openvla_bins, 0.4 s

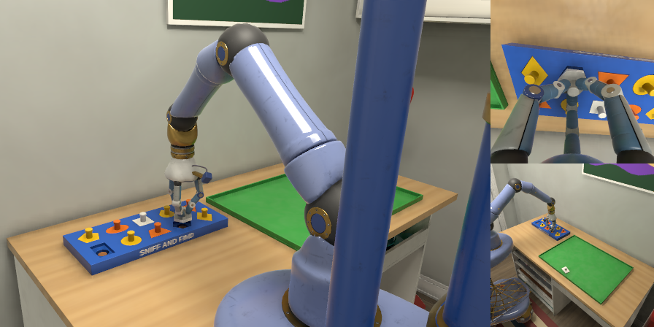R -164 121 1124, -4 94 33, -95 7 -31, 10, tips 0 -12 146, 13 7 146, -11 6 147. Base. Camera 553, 5 -95 -32

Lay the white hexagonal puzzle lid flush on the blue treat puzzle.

127 134 130 128 128 128 0 128 128 128 128 128 128 128 128 128 128 128 128
